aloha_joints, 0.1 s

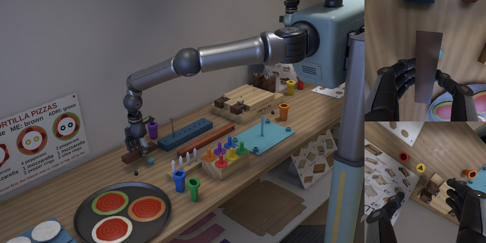R joints 136 57 -131 113 -81 21 9, 473 -350 321, 0 -1 -100, -64 77 -1, 90, tips 0 -54 145, 23 53 146, 0 53 146, -23 53 147. L joints 88 57 -122 53 -60 18 93, 545 608 71, 2 0 -100, -100 -1 -2, 34, tips 0 27 144, 23 -25 147, 0 -25 147, -23 -25 146. Torso joints 869. Base. Camera -674 1355 949, 68 -56 -47, -66 -75 -8
[1.542, 0.991, -2.133, 0.930, -1.044, 0.316, 1.615, 0.27, 0.000, 0.027, 0.144, 0.023, -0.025, 0.147, 0.000, -0.025, 0.147, -0.023, -0.025, 0.146, 2.374, 1.003, -2.284, 1.977, -1.409, 0.359, 0.157, 0.71, 0.000, -0.054, 0.145, 0.023, 0.053, 0.146, 0.000, 0.053, 0.146, -0.023, 0.053, 0.147, 0.869, 0.000, 0.000, 0.000]

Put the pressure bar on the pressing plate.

[1.533, 0.982, -2.136, 0.912, -1.039, 0.325, 1.611, 0.15, 0.000, 0.001, 0.134, 0.023, -0.012, 0.143, 0.000, -0.011, 0.143, -0.023, -0.012, 0.142, 2.369, 0.992, -2.280, 1.975, -1.405, 0.362, 0.165, 0.71, 0.000, -0.054, 0.145, 0.023, 0.053, 0.146, 0.000, 0.054, 0.146, -0.023, 0.052, 0.147, 0.869, -0.029, -0.046, 0.000]
